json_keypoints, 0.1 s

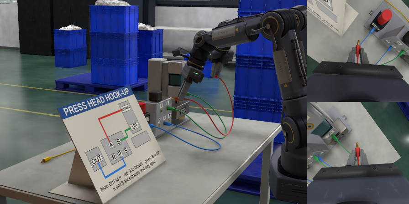R 487 -329 243, 26 -24 -94, -65 -76 1, 14. L 514 80 215, 35 17 -92, 48 -88 2, 14. Camera -16 1720 569, 36 -91 -21, -93 -37 1
{"right": {"points": [456.2, -300.4, 355.7, 498.3, -316.4, 243.2, 476.4, -341.9, 243.6]}, "left": {"points": [472.6, 59.6, 326.0, 522.1, 65.2, 215.6, 506.2, 94.7, 215.0]}}

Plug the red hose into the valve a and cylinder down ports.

{"right": {"points": [469.5, -295.7, 362.5, 510.7, -310.0, 250.3, 500.3, -327.1, 250.5]}, "left": {"points": [488.1, 26.7, 305.7, 535.1, 30.7, 194.9, 528.6, 49.7, 194.7]}}
